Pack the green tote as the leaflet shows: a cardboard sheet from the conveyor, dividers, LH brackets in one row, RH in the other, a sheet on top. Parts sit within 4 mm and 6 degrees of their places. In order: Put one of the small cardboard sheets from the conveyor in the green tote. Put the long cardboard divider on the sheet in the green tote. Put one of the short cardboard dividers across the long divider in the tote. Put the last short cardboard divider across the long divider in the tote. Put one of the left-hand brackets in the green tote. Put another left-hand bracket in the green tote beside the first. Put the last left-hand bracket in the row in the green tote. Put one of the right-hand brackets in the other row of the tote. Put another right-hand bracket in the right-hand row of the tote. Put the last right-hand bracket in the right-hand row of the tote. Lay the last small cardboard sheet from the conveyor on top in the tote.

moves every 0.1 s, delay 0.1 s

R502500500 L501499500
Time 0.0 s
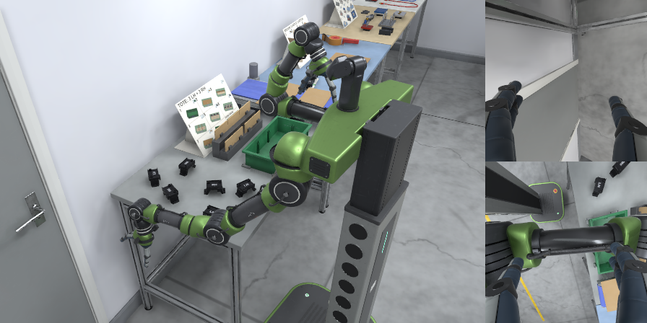C536 R572682604500600500422500563126t500425646i512574647m488574647e533705635 L383831541455588515567545441126t500575645i512426647m488426647e478768512

R502499500 L501498500
R501496500e500498500 L501495500e498494501
R501491499e500493499 L501490500e499490501
R501486499e500488499 L501485499e499484501
R502481499e500484500 L501481499e499480501
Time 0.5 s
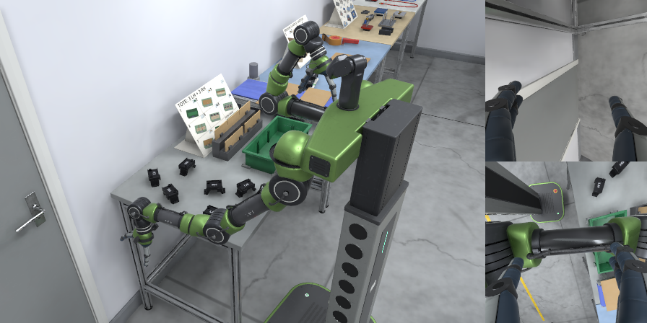C536 R572680604500600500422500563126t500425646i512574647m488574647e533704635 L383829541455588515567545441126t500575645i512426647m488426647e478767512

R502477500e500479500 L501476499e499476501
R502473500e500475500 L501472500e499474501
R502470500e500472500 L501469500e499473501
R501470499e500472500 L502469500e499473501
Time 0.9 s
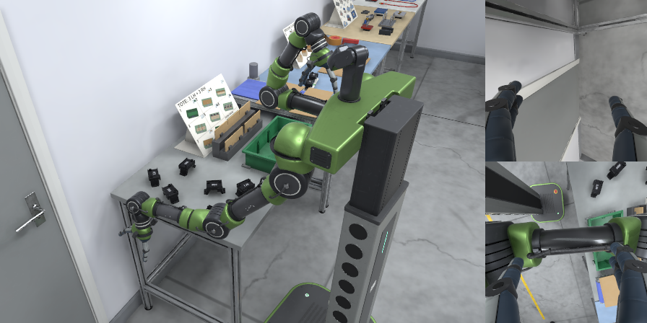C536 R572672604500600500422500563126t500425646i512574647m488574647e533697635 L383821541455588515567545441126t500575645i512426647m488426647e478761512

R501471499e500473500 L502470500e499473501
R501474499e500476500 L501473500e499472501
R502475500e500477500 L501474499e498472501
R502474500e500477500 L501474499e498472501
